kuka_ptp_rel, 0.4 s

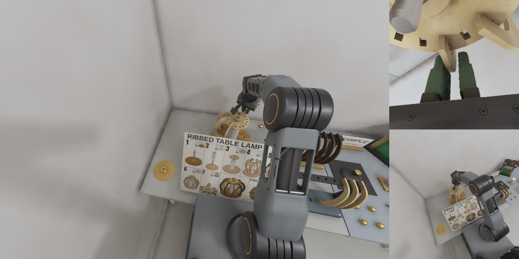R joints -3 35 87 -13 46 -138, 617 4 188, 23 -14 -96, 52 86 0, 14. Torso joints 476. Base. Camera 14 179 737, 61 10 -79, 17 -99 0

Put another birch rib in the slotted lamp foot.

PTP_REL {A1 0.76, A2 -5.70, A3 -1.12, A4 0.40, A5 7.21, A6 1.77}
